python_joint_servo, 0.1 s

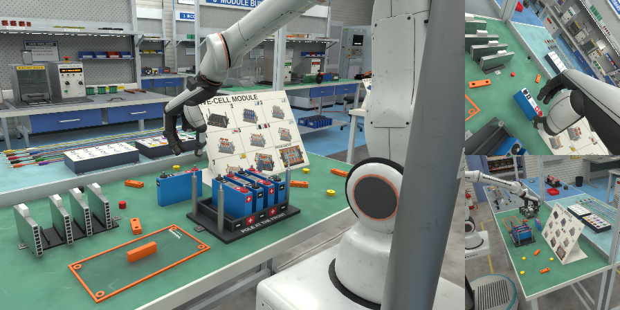R joints -6 0 116 -2 33 -31, 605 82 169, 2 -13 -99, 93 36 -3, 43, tips 21 34 176, 34 99 178, 9 99 178, -14 57 94, -30 55 84. Torso joints 496. Base. Camera -211 521 438, 77 -56 -30, -58 -81 1
arm.servo_j([-0.108, 0.001, 2.025, -0.033, 0.568, -0.535])
arm.gripper.move(0.043)
arm.move_thumb(0.021, 0.034, 0.176)
arm.move_index(0.034, 0.099, 0.178)
arm.move_middle(0.009, 0.099, 0.178)
arm.move_ring(-0.014, 0.057, 0.094)
arm.move_little(-0.030, 0.055, 0.084)
torso.move(0.496)
base.move(0.000, 0.000, 0.000)

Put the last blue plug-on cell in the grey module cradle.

arm.servo_j([-0.168, 0.039, 1.983, -0.323, 0.564, -0.128])
arm.gripper.move(0.044)
arm.move_little(-0.030, 0.056, 0.084)
